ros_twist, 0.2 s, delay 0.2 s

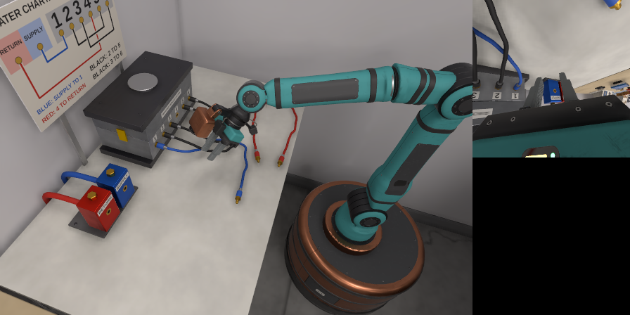R 717 -41 120, 58 24 -78, -40 92 -1, 33. Camera 741 577 821, -12 -64 -76, -99 11 6

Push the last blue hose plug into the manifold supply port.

twist: {linear: {x: -0.146, y: 0.138, z: -0.061}, angular: {x: -0.28, y: 0.24, z: 1.08}}
gripper: {position: 0.033}
